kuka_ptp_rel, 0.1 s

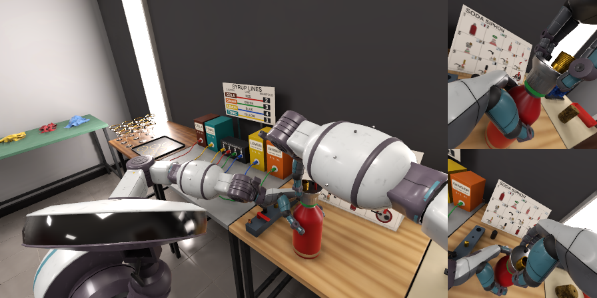R joints 153 33 -90 113 80 -92 87, 690 -3 1120, 0 2 -100, 99 -14 0, 66, tips 20 13 153, 31 98 155, 6 99 154. L joints 124 57 -90 126 54 -28 110, 687 -13 987, -4 -87 -49, -100 4 1, 83, tips 20 -6 153, 30 -108 155, 6 -112 155. Torso joints 286. Base. Camera 117 -340 1577, 55 72 -43, 76 -65 -11

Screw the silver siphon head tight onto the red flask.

R: GRIP(65.7)
R: SET_thumb({thumb_x 0.9, thumb_y -1.3, thumb_z 0.0})
R: SET_index({index_x 0.1, index_y 2.1, index_z 0.0})
R: SET_middle({middle_x 0.0, middle_y 2.0, middle_z 0.0})
L: PTP_REL {A1 -0.02, A2 0.03, A3 0.03, A4 0.00, A5 0.06, A6 0.03, A7 -0.07}
L: GRIP(83.6)
L: SET_thumb({thumb_x 1.1, thumb_y 1.3, thumb_z -0.2})
L: SET_index({index_x 0.2, index_y -2.1, index_z 0.0})
L: SET_middle({middle_x 0.0, middle_y -2.1, middle_z 0.0})
